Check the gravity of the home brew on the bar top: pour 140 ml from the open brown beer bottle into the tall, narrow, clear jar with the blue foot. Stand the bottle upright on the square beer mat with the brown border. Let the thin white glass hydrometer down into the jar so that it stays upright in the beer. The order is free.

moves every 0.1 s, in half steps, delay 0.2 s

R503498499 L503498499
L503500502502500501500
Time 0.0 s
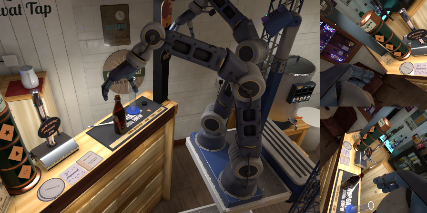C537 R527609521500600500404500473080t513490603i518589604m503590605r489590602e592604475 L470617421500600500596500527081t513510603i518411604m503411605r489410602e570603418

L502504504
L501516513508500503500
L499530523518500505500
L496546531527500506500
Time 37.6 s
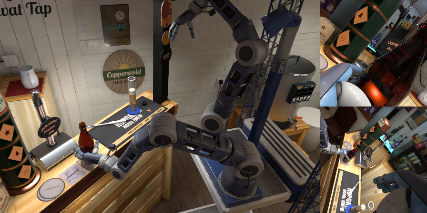C537 R527608521500600500404500473080t513490603i518589604m503590605r489590602e592604476 L418716457456498590590500544081t513511603i518411604m503410605r489410602e506653416

hold
hold
hold
hold
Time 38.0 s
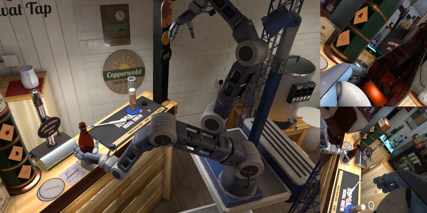C537 R527608521500600500404500473080t513490603i518589604m503590605r489590602e592604476 L418716457456498590590500544081t513511603i518411604m503410605r489410602e506653416

hold
hold
hold
hold
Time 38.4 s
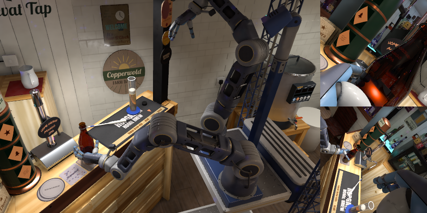C537 R527608521500600500404500473080t513490603i518589604m503590605r489590602e592604476 L418716457456498590590500544081t513511603i518411604m503410605r489410602e506653416

hold
hold
hold
hold
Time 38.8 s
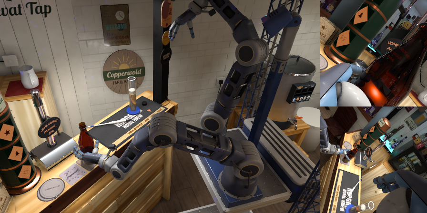C537 R527608521500600500404500473080t513490603i518589604m503590605r489590602e592604476 L418716457456498590590500544081t513511603i518411604m503410605r489410602e506653416

hold
hold
hold
hold
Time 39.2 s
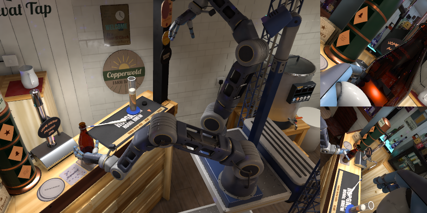C537 R527608521500600500404500473080t513490603i518589604m503590605r489590602e592604476 L418716457456498590590500544081t513511603i518411604m503410605r489410602e506653416

hold
hold
hold
hold
